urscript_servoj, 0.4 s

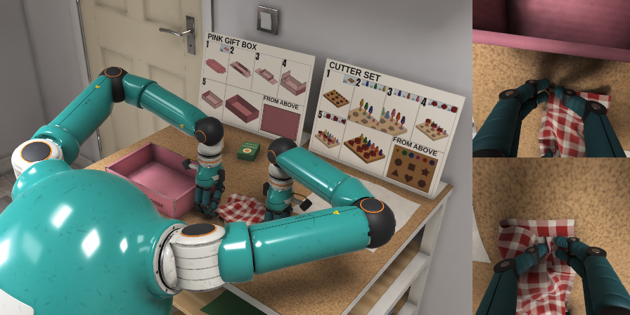R joints 107 70 -69 117 93 -89 -112, 465 -171 19, 0 0 -100, -100 -7 0, 11, tips 0 -15 145, 12 14 146, -12 13 147. L joints 128 48 -88 112 -80 78 93, 432 23 26, -1 0 -100, 100 7 -1, 7, tips 0 13 145, 12 -10 147, -12 -11 146. Torso joints 343. Base. Camera -445 -715 897, 68 51 -53, 60 -80 0
servoj([1.8613, 1.2227, -1.2079, 2.0389, 1.6297, -1.5520, -1.9606]) # right
rq_move(232) # right
set_thumb([0.000, -0.015, 0.145]) # right
set_index([0.012, 0.014, 0.146]) # right
set_middle([-0.012, 0.013, 0.147]) # right
servoj([2.2297, 0.8415, -1.5368, 1.9479, -1.3966, 1.3678, 1.6273]) # left
rq_move(241) # left
set_thumb([0.000, 0.013, 0.145]) # left
set_index([0.012, -0.010, 0.147]) # left
set_middle([-0.012, -0.011, 0.146]) # left
set_torso([0.343])
set_base([0.000, 0.000, 0.0000])

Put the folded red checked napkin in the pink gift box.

servoj([1.8575, 1.2315, -1.2042, 2.0656, 1.6316, -1.5509, -1.9426]) # right
rq_move(199) # right
set_thumb([0.000, -0.022, 0.145]) # right
set_index([0.012, 0.022, 0.147]) # right
set_middle([-0.012, 0.021, 0.147]) # right
servoj([2.2319, 0.8422, -1.5350, 1.9586, -1.3955, 1.3679, 1.6372]) # left
rq_move(200) # left
set_thumb([0.000, 0.022, 0.146]) # left
set_index([0.012, -0.021, 0.146]) # left
set_middle([-0.012, -0.021, 0.146]) # left
